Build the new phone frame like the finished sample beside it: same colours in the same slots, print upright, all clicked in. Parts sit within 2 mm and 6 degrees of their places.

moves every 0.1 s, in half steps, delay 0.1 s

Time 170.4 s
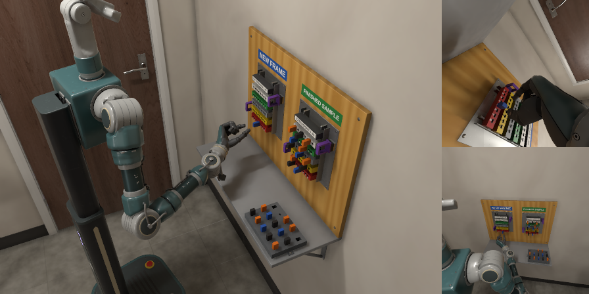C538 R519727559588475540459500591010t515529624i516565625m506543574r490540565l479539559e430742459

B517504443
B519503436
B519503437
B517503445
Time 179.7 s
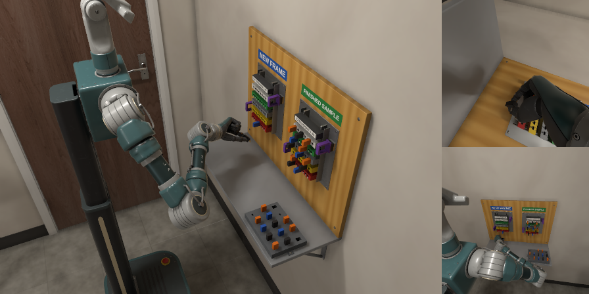C538 R518736560591541504493505600000t516537624i517558625m506545563r490543555l478542551e470725453

R496484536512488464500
R496486528510486465500
R500486525510484465500
R501488520511484467500e476512495
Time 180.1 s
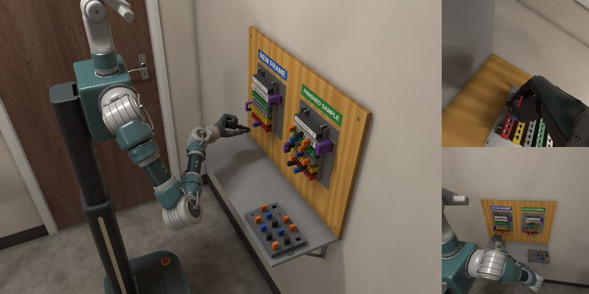C538 R518731568598513517483499599000t516537624i517558625m506545563r490543555l478542551e463731456

R500488516511484467500
R501488514511482467500
R503490512509482469500
R501494506505486476500
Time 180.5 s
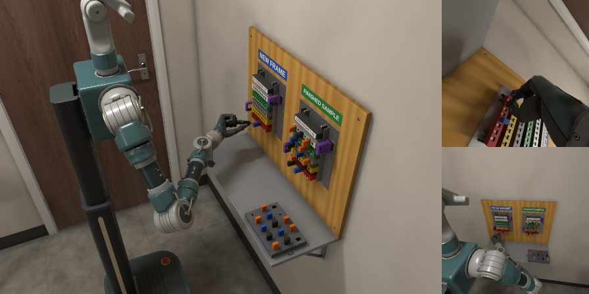C538 R519729571596491528472497596000t516537624i517558625m506545563r490543555l478542551e457734456

R498490511504488483500e430540533
R499484513505490485500e378562583
R502500501500494490500e356560604
R501510494498496492500
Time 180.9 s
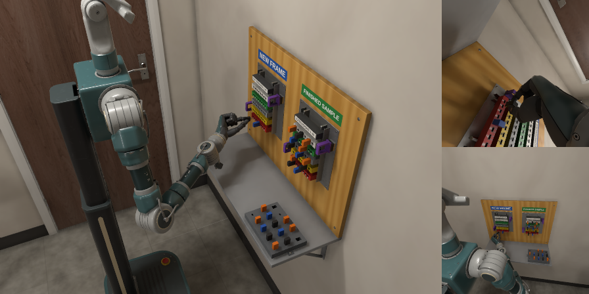C538 R519726573591478535464498593000t516537624i517558625m506545563r490543555l478542551e440743465

R501504496500496492500
R503498497502498491500e493502512
hold
R497498503
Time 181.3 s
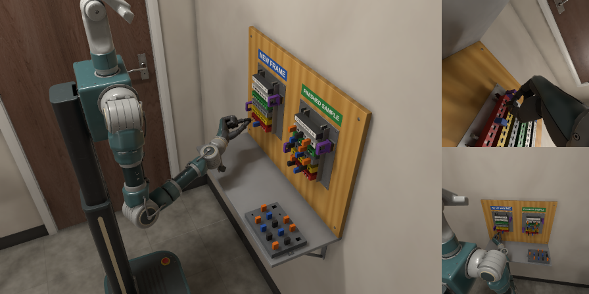C538 R520728572589474537462500592000t516537624i517558625m506545563r490543555l478542551e427747476

hold
hold
hold
R498498500500498500500
hold
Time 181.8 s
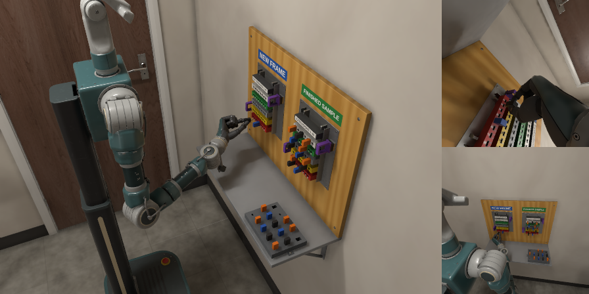C538 R519727572589474537462500592000t516537624i517558625m506545563r490543555l478542551e427747475

Rt504515495i502484493
hold
R499500502500498500500
R502500501502492500500
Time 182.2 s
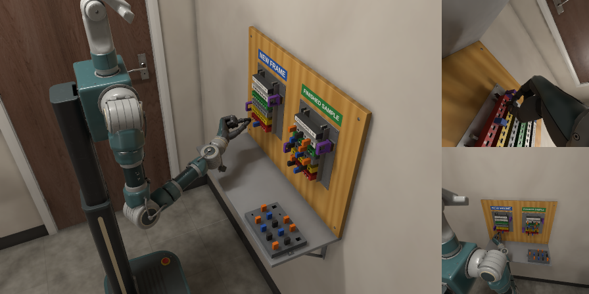C538 R519727572589474538461500592000t517537624i517557625m506545563r490543555l478542551e427747475

R506498501502490500500
R505496503502492500500
R505498503500496500500t501516494i502485494
R503500505
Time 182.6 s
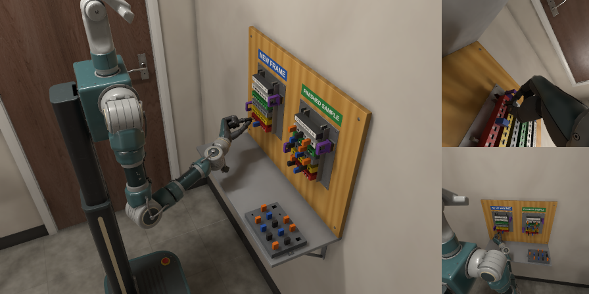C538 R521727573586473543456499590000t518536624i517557625m506545563r490543555l478542551e430747475

R503500505
R505498505
R507498504
hold
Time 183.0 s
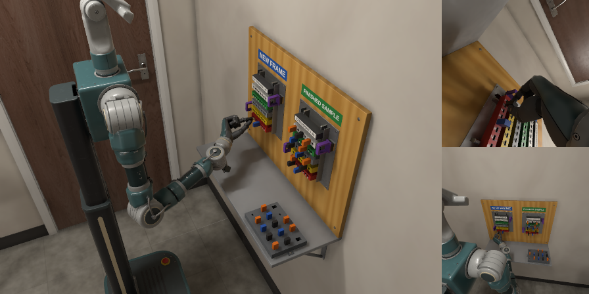C538 R522727573586473543455499589000t517537624i516557625m506545563r490543555l478542551e431747476

hold
R498498500
R491498498
R489500498t501516494
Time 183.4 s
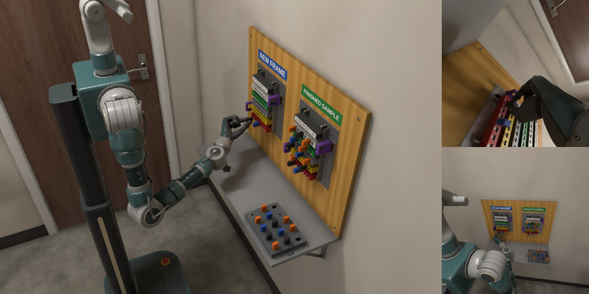C538 R521727573586473543455499589000t517537624i516557625m506545563r490543555l478542551e430747475

R489500496
R491498498
hold
Rt500515494
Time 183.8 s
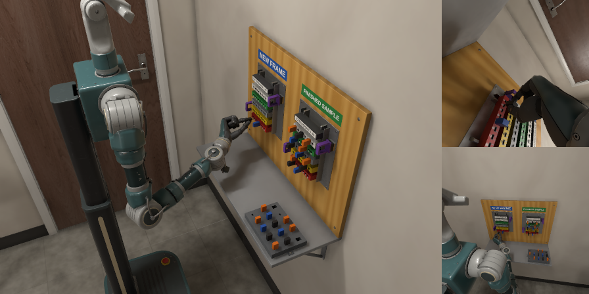C538 R520727572586473543455499589000t517537624i516557625m506545563r490543555l478542551e429747474

hold
hold
R497500505500510498500
R498500509497518497500
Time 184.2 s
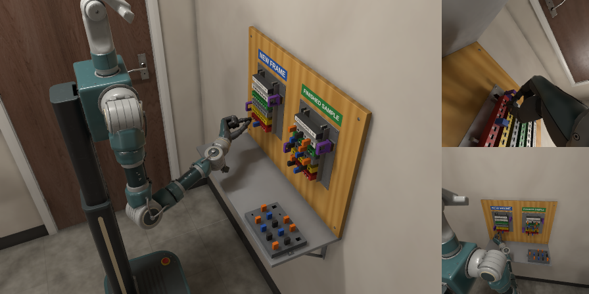C538 R520727572586473543455499589000t517537624i516557625m506545563r490543555l478542551e429747474

R498498509497516497500e496502507
R499498506499508496500e506500499
R503500503
R505500503
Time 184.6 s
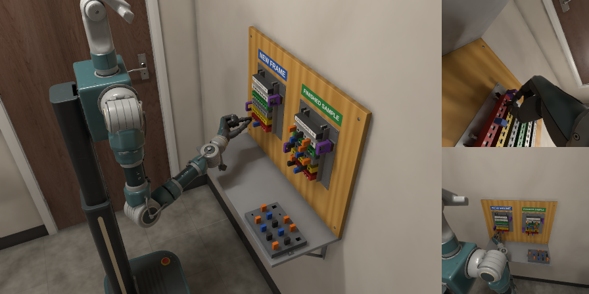C538 R521727573590472534464501593000t516537624i516557625m506545563r490543555l478542551e428747476

R505498505
R505498505
R503500503
hold
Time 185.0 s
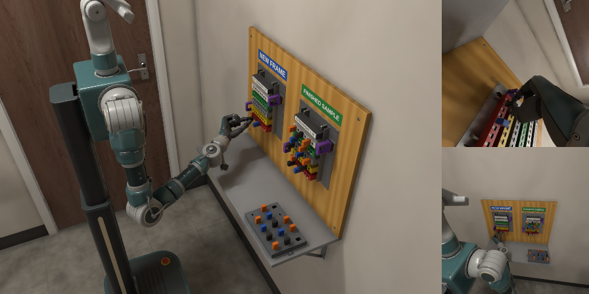C538 R522727574589472534464501593000t516537624i516557625m506545563r490543555l478542551e430748477

hold
hold
R500500502493500498500t500516495
R505500503491500496500
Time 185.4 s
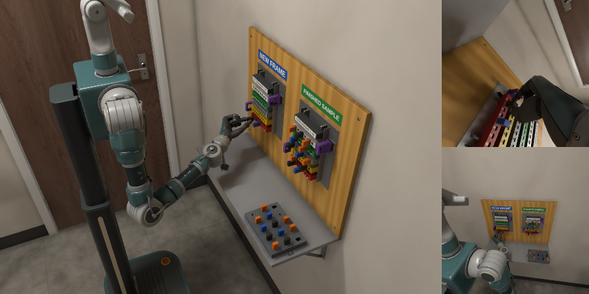C538 R522727574589472534464501593000t516537624i516557625m506545563r490543555l478542551e430748477

R509498504493500498500
R510498506
R510496506
R514496507
